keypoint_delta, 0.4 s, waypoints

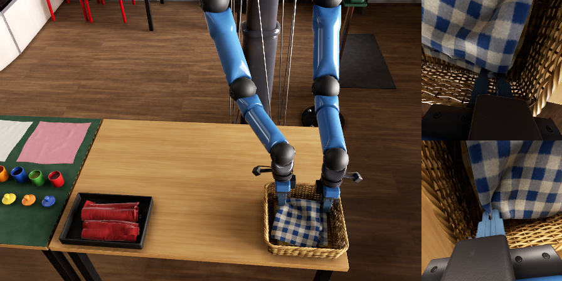R 219 1108 768, 7 99 -12, -10 -11 -99, 3. L 370 1109 741, 1 99 -12, 11 12 99, 17. Base. Camera 1156, -2 72 70, 100 3 0

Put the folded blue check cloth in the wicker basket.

R500494499502502520499500488 L500494505501501508500500494 B500500500
